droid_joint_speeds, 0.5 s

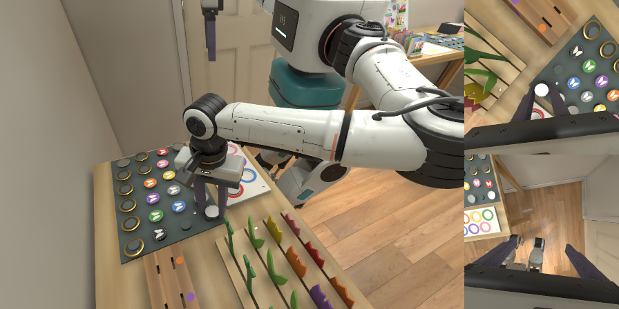R joints 116 40 -88 117 -64 96 -101, 348 -134 1030, 0 0 -100, 0 -100 0, 128. L joints 91 78 -100 113 -93 81 -77, 390 385 828, 0 0 -100, 93 -38 0, 37. Torso joints 311. Base. Camera 398 703 1285, -12 -74 -67, -99 14 2

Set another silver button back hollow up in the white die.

[0.00, 0.00, 0.00, 0.00, 0.00, 0.00, 0.00, 0.00, 0.00, -0.01, 0.00, 0.00, -0.01, 0.01, 0.01, 0.76, 0.000, 0.000, 0.000, 0.000]
